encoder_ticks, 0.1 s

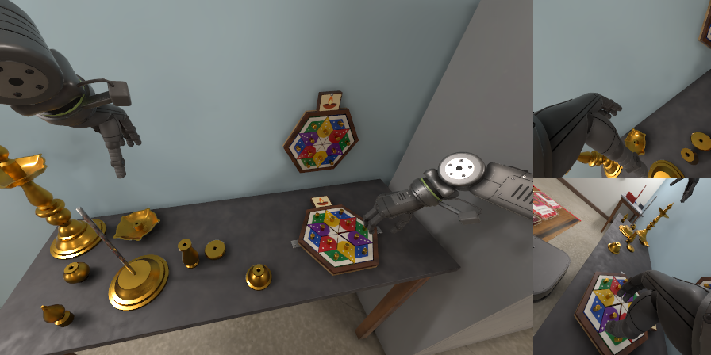R joints 84 94 -91 110 121 -64 -66, 387 -378 115, 0 0 -100, 31 95 0, 41, tips 13 13 105, 20 66 105, 5 66 106, -8 33 55, -18 32 50. L joints 140 43 -115 113 93 -71 67, 502 139 342, 0 0 -100, -100 0 0, 81, tips 13 10 103, 18 -89 104, 3 -90 105, -11 -90 102, -24 -88 86. Torso joints 624. Base. Camera 141 -26 554, 74 -18 -65, -23 -97 0
3003,3121,1009,3299,3423,1319,1297,41,13,13,105,20,66,105,5,66,106,-8,33,55,-18,32,50,3642,2540,736,3331,3103,1241,2812,81,13,10,103,18,-89,104,3,-90,105,-11,-90,102,-24,-88,86,624,0,0,2048

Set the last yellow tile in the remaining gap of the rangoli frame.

3016,3277,1001,3341,3354,1418,1505,44,13,11,104,20,67,105,5,67,105,-8,34,54,-18,32,49,3642,2540,736,3329,3103,1241,2810,81,13,10,103,18,-89,104,3,-90,105,-11,-90,102,-24,-88,86,624,0,0,2048
